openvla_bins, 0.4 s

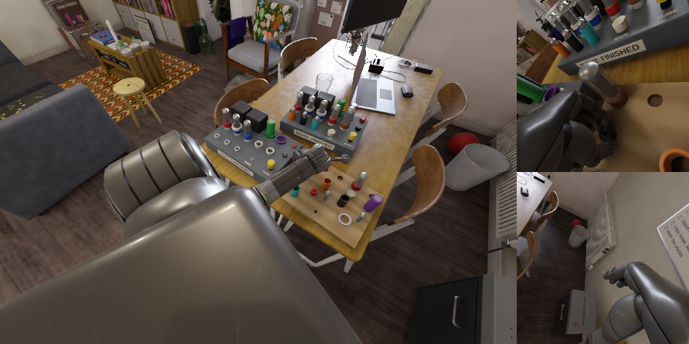R 597 40 113, 0 58 81, 85 -44 31, 96, tips 15 -12 123, 21 106 124, 4 106 125, -13 107 122, -28 104 102. L 188 -10 837, 0 58 82, 3 82 -58, 19, tips 15 -29 124, 23 -63 125, 6 -62 125, -10 -40 64, -21 -39 57. Base. Head 58 54. Camera 1452, 0 -58 -81

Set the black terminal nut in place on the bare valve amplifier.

128 128 128 128 128 128 255 128 128 128 128 128 128 128 128 128 128 128 128 128 128 128 119 109 110 128 136 140 9 128 128 128 129 129 127 128 129 128 128 128 125 128 127 126 128 128 128 128 128
